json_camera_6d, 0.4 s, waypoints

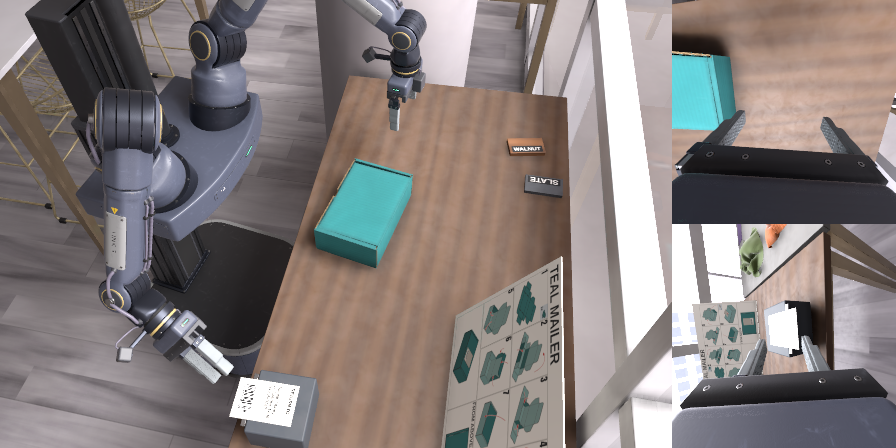R -212 267 1057, 72 68 11, -52 43 73, 50. L 164 -279 1424, 6 59 80, 41 -75 52, 110. Base. Camera 1112, -5 -61 -79
{"right": {"position": [-0.212, 0.267, 1.057], "rotation": [-0.455, 0.586, -0.671, -0.522, 0.434, 0.734], "gripper": 0.050}, "left": {"position": [0.164, -0.279, 1.424], "rotation": [-0.908, -0.303, 0.288, 0.414, -0.745, 0.523], "gripper": 0.110}, "base": [0.000, 0.000, 0.000]}

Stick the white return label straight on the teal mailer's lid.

{"right": {"position": [-0.174, 0.304, 1.064], "rotation": [-0.454, 0.581, -0.675, -0.529, 0.434, 0.729], "gripper": 0.050}, "left": {"position": [0.164, -0.279, 1.423], "rotation": [-0.908, -0.303, 0.288, 0.414, -0.745, 0.523], "gripper": 0.110}, "base": [0.000, 0.000, 0.000]}
